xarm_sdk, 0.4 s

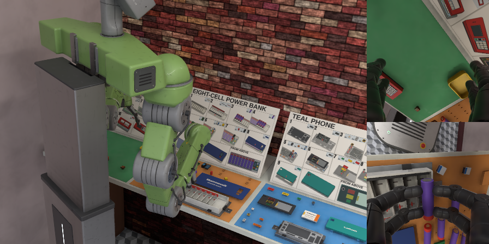R 308 22 35, -11 29 -95, -31 90 31, 12, tips 18 -14 130, 18 14 130, -18 14 130, -18 -14 130. L 338 456 111, 0 0 -100, 92 -39 0, 126, tips 18 74 147, 18 -74 147, -18 -74 147, -18 74 147. Base. Camera -628 -1095 1029, 58 68 -45, 77 -64 4
right.set_servo_cartesian([307.8, 21.6, 34.9, 161.8, -0.3, -160.6])
right.set_gripper_position(82)
right.move_thumb(18.4, -14.0, 130.3)
right.move_index(18.4, 14.2, 130.4)
right.move_middle(-18.4, 14.4, 130.0)
right.move_ring(-18.4, -13.8, 130.3)
left.set_servo_cartesian([337.7, 455.6, 110.9, -179.9, 0.3, 67.2])
left.set_gripper_position(850)
left.move_thumb(18.4, 74.0, 146.6)
left.move_index(18.4, -74.1, 146.5)
left.move_middle(-18.4, -74.1, 146.5)
left.move_ring(-18.4, 74.1, 146.5)
base.move(0.0, 0.0, 0.0)

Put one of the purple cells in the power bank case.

right.set_servo_cartesian([307.4, 20.9, 28.0, 162.0, -0.4, -160.6])
right.set_gripper_position(0)
right.move_thumb(18.4, -9.7, 128.0)
right.move_index(18.4, 7.1, 127.1)
right.move_middle(-18.4, 7.4, 126.6)
right.move_ring(-18.4, -6.4, 126.8)
left.set_servo_cartesian([337.7, 455.7, 110.9, -179.9, 0.3, 67.2])
base.move(0.1, 0.0, 0.0)
